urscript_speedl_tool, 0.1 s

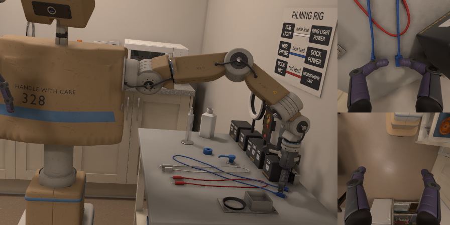R -400 236 773, 0 100 0, 99 0 12, 126, tips 0 -74 146, 0 74 147. L 440 525 1111, 2 100 4, 44 -4 90, 21, tips 0 19 129, 0 -18 130. Base. Camera 533, 3 26 96, 99 -11 0

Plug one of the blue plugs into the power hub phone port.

speedl(in_tool([0.000, 0.000, 0.000, 0.00, 0.00, 0.00]), a=5) # right
rq_move(0) # right
set_thumb([0.000, 0.000, 0.000]) # right
set_index([0.000, 0.000, 0.000]) # right
speedl(in_tool([-0.001, 0.028, 0.007, -0.54, 0.01, -0.09]), a=5) # left
rq_move(217) # left
set_thumb([0.000, 0.000, 0.000]) # left
set_index([0.000, 0.000, 0.000]) # left
set_base([0.000, 0.000, 0.00])
